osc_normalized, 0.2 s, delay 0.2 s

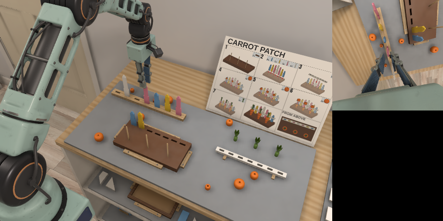R 622 65 148, -1 0 -100, -100 1 1, 22. Base. Camera -95 -427 912, 59 34 -73, 47 -88 -3

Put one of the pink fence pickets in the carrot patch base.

[0.000, 0.002, -0.063, 0.000, 0.000, 0.000, 0.68, 0.000, 0.000, 0.000]
